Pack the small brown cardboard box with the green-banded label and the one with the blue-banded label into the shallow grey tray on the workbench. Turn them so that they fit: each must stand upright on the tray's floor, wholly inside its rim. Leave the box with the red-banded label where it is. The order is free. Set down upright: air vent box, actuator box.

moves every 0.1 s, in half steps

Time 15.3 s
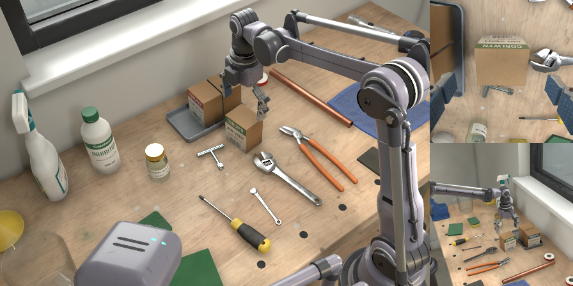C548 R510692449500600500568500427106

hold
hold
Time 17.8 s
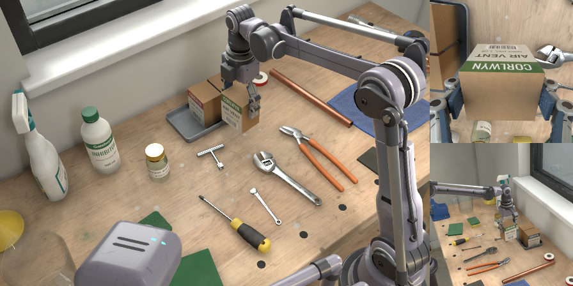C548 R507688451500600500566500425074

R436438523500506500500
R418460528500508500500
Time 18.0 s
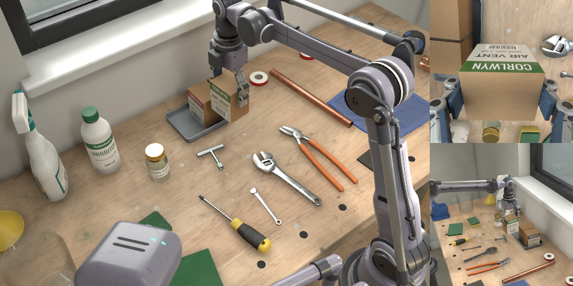C548 R502683453500600500565500424074

R411482532500510500500
R408494535500508500500
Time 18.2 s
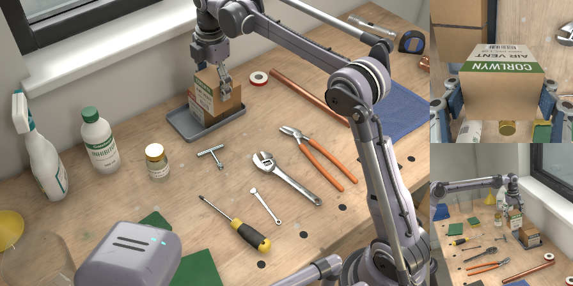C548 R490680457501600500562499421074

R412500534501506502500
R417504530501506502500
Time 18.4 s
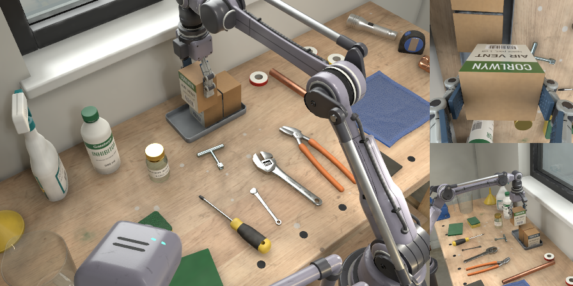C548 R480680461500600500560499420074

R434504524
R457502516500502500500
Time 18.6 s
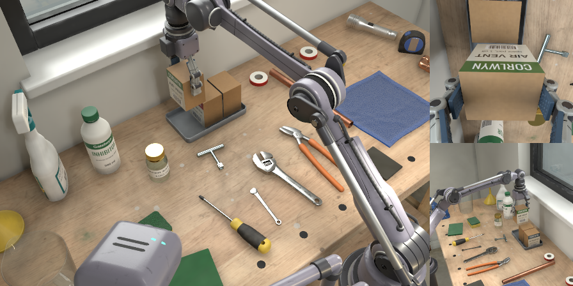C548 R474681463501600499559499419074

R477500508
hold
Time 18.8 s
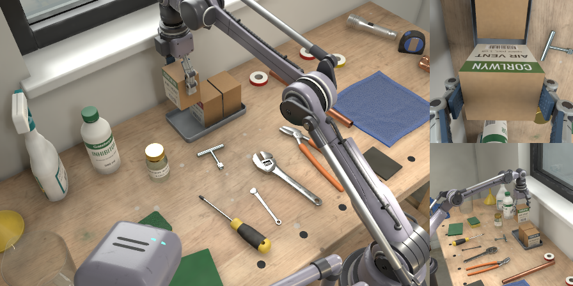C548 R472681464501600499559499419074

R501500502
hold
R500502500
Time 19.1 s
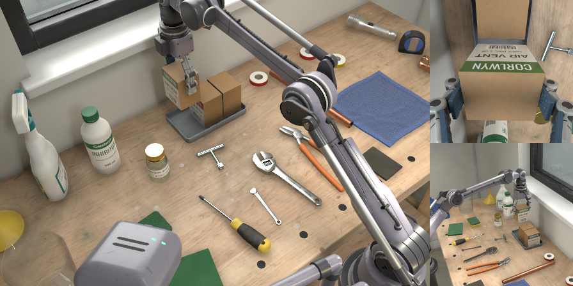C548 R472681464501600500559499419074

R500514500
R501532502
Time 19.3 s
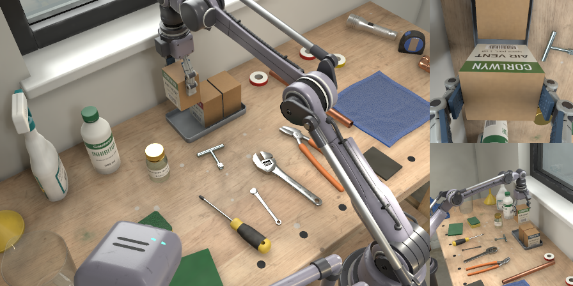C548 R472682464500600500559499419074

R501552504
R501564504500502500500
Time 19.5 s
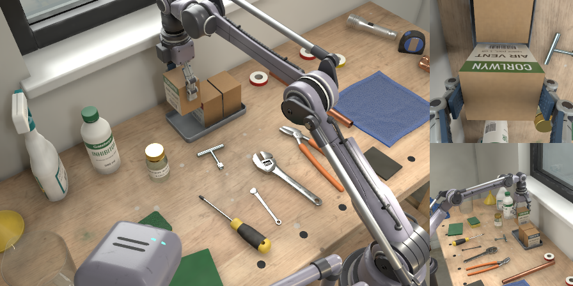C548 R472688464500600500559499419074

R501570502
R501568502
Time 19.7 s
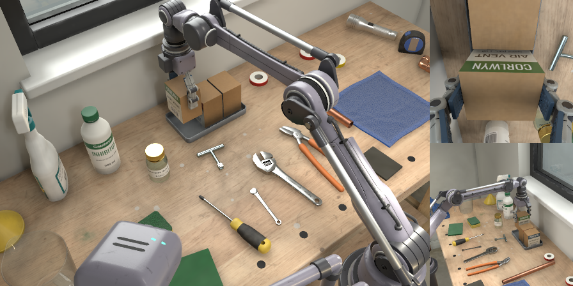C548 R472696464500600500558500419074

R501554502
R500540500
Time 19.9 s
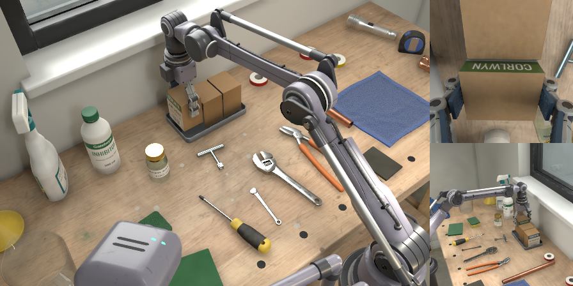C548 R472702464500600500558500418074

R500528500
R500520500
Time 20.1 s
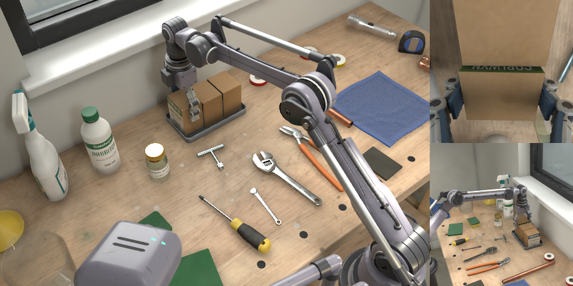C548 R472705464500600500558500418074

R500510500
hold
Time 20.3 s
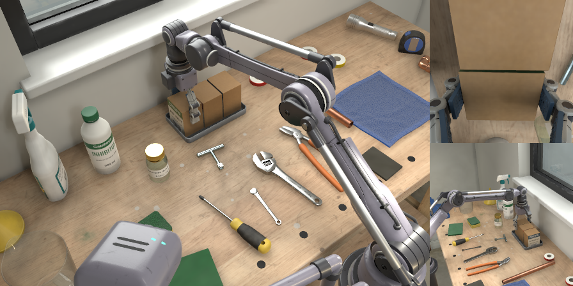C548 R472707464500600500558500419074

hold
R500502500500500500520
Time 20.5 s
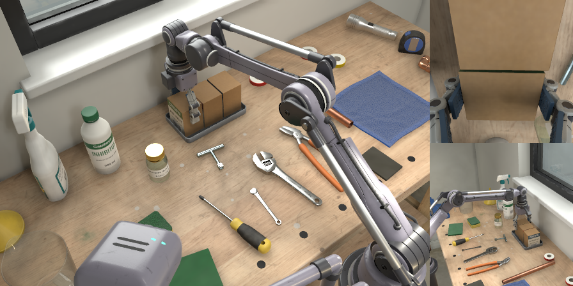C548 R472707464500600500558500419074

hold
hold
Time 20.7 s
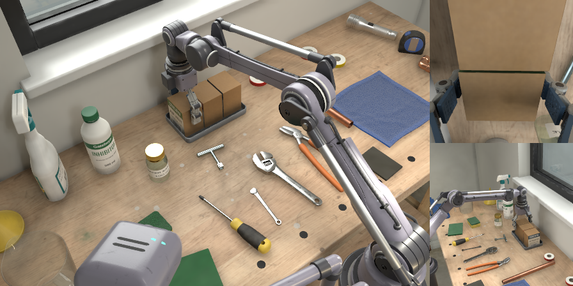C548 R472707464500600500558500419094

hold
hold
hold
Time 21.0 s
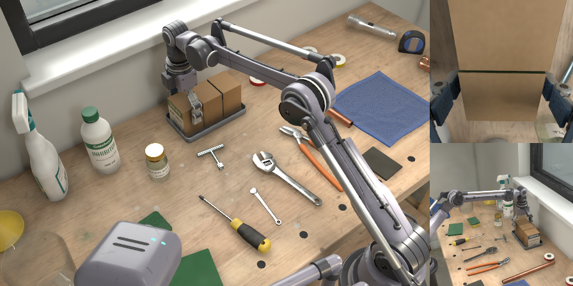C548 R472707464500600500558500419094

R500488500500500500507
R500466500
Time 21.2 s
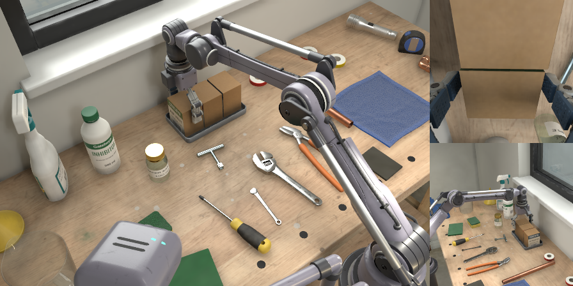C548 R472705464500600500558500419101

R501438498500500500507
R504414493
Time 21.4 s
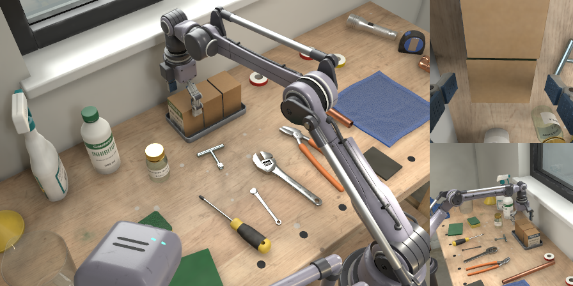C548 R472698464500600500558499419106

R515404477
R530412459
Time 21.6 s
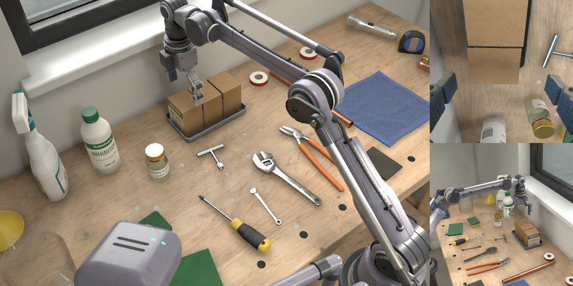C548 R474687461500600500558499419106

R537432451
R532458456
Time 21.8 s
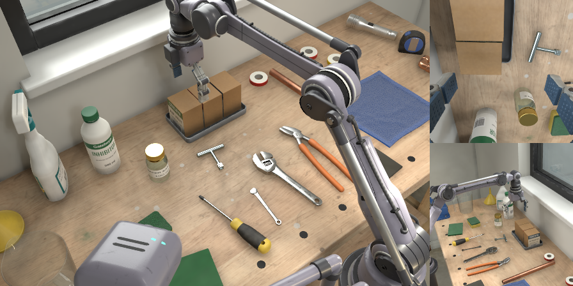C548 R478681456500600500558500419106

R521478470
R509492487500500500500
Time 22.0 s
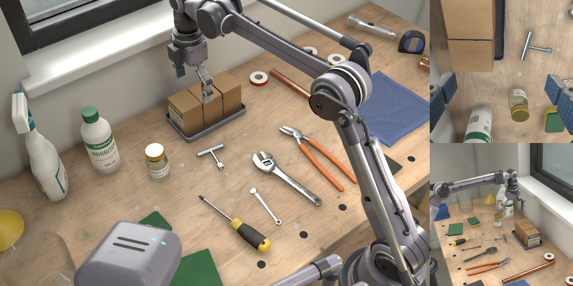C548 R480679453500600500558500419106

hold
hold
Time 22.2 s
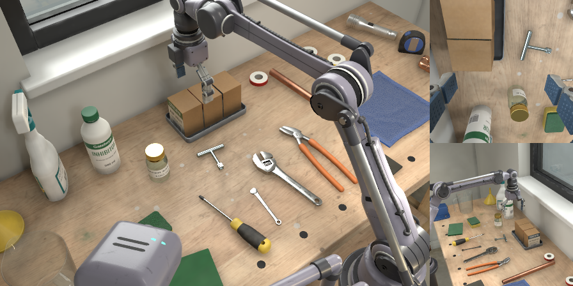C548 R480679453500600500558500419106

hold
hold
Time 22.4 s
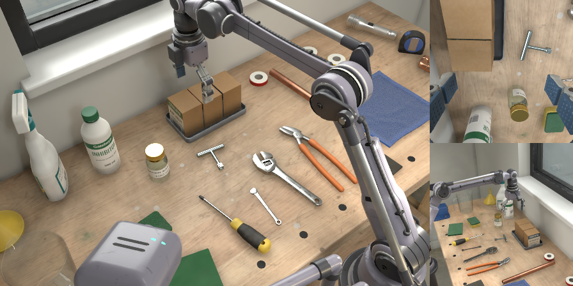C548 R480679453500600500558500419106

hold
hold
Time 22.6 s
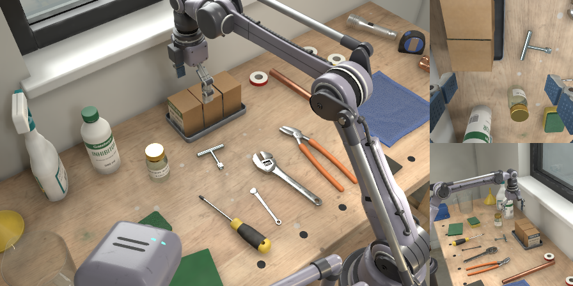C548 R480679453500600500558500419106

hold
hold
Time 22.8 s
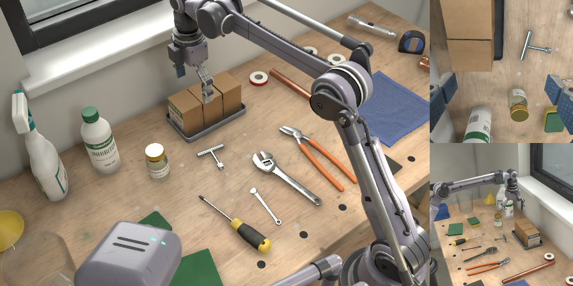C548 R480679453500600500558500419106

done
